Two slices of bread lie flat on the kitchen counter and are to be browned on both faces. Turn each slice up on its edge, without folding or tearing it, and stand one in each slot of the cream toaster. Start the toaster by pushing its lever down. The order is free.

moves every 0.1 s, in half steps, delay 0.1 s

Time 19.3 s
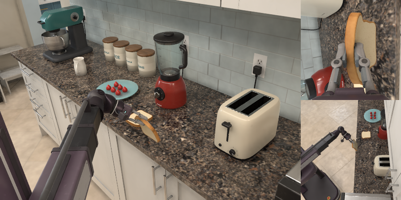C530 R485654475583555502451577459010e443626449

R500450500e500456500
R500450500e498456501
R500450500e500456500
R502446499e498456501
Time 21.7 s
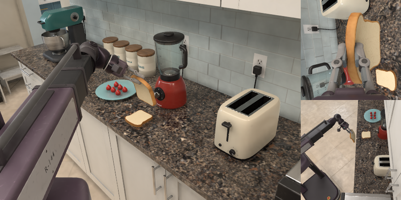C530 R485612475582557502449576459010e443584449

hold
hold
hold
hold
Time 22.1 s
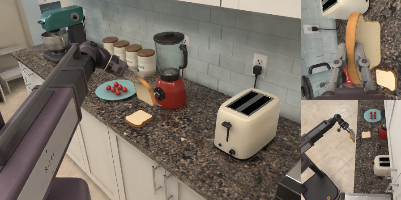C530 R485612475582557502449576459010e443584449

R515498494496494499500
R530496489489484497500
R545496484484476496500
R553496482480472496500
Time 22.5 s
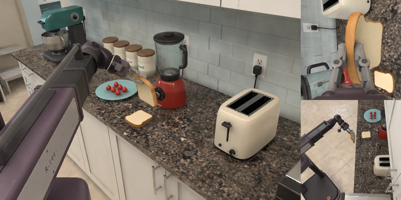C530 R489612474583556506454574451010e448584445

R561496480477468494500
R567496480477464494500
R573498478475462493500
R575498478475462493500
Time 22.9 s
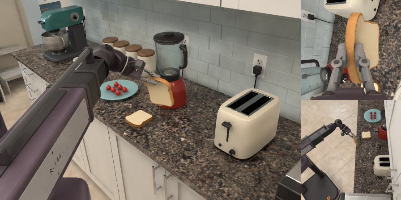C530 R503611469582555517471565429010e460584435

R574500482475464493500
R575502484475464493500
R579504485475462493500
R583504486475462493500
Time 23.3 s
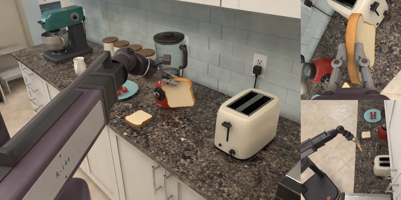C530 R519612465578555528496550413010e476584427

R586506489475462493500
R586508493473462493500
R591508496473462493500
R594510499475464493500
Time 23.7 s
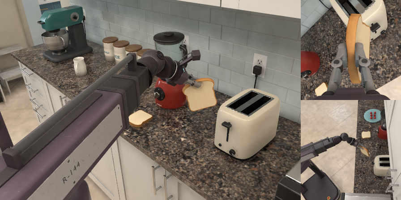C530 R538613463571559539524531408010e495584422

R593510504477466494500
R590510509479468494500
R588508514479472494500
R587508518482476495500
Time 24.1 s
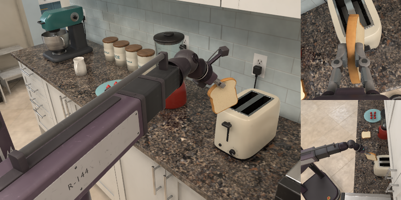C530 R558615464563563545547515413010e516584422

R587508526484478496500
R587508533486480496500
R584506538489484497500
R579504541493488498500
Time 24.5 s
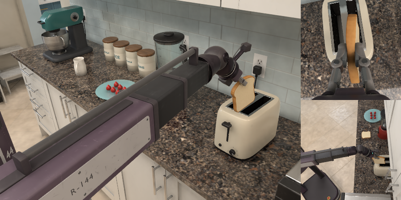C530 R577617470558567547561503421010e536584429

R566502541495492497500
R553502537498496499500
R537500527498498499500
R527500519
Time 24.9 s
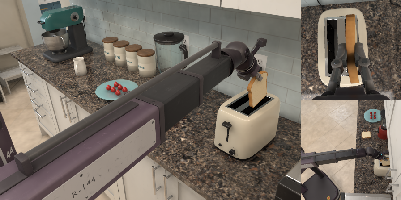C530 R591618479555568548565500424010e548584437

hold
R503500503
R500498500502500499500
hold
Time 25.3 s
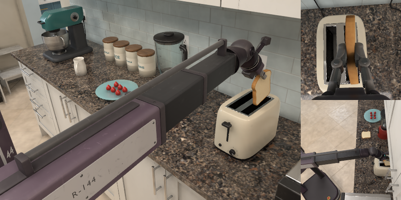C530 R593618480556568547565499424010e550584439

hold
hold
hold
hold
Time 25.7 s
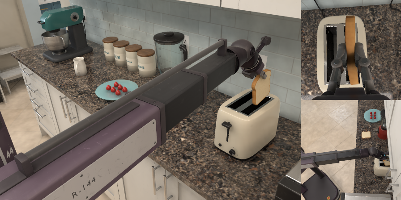C530 R593618480556568548565500424010e550584439

hold
hold
hold
hold
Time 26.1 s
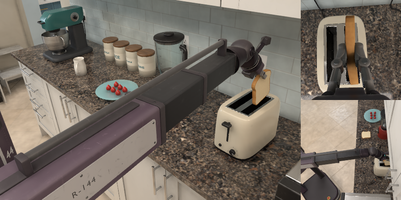C530 R593618480556568548565500424010e550584439

hold
hold
hold
hold
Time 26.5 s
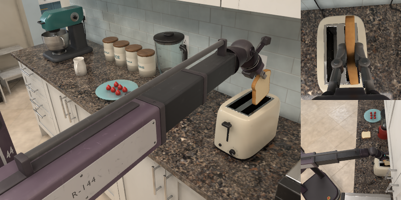C530 R593618480556568548565500424010e550584439

hold
R494502502500498500500
R491502505
R493500504
